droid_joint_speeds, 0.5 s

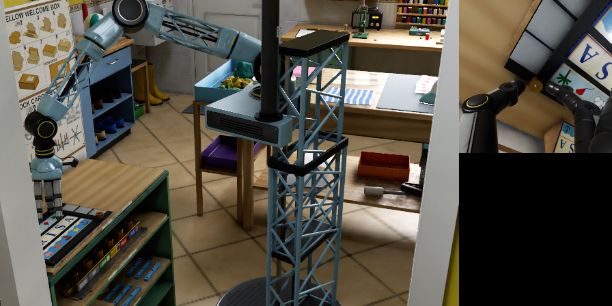R joints -37 64 25 81 -35 42 -63, 538 610 53, 1 0 -100, -75 66 -1, 33, tips 0 -29 176, 30 124 157, 0 27 178, -30 124 157. Torso joints 687. Base. Camera -979 1643 978, 55 -74 -40, -80 -59 -1

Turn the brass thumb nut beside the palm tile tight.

[0.16, 0.07, 0.15, -0.02, 0.09, -0.03, -0.18, 0.84, 0.000, 0.010, 0.001, 0.000, 0.000, 0.000, 0.000, -0.010, 0.000, 0.000, 0.000, 0.000, 0.000, 0.000, 0.000, 0.000]
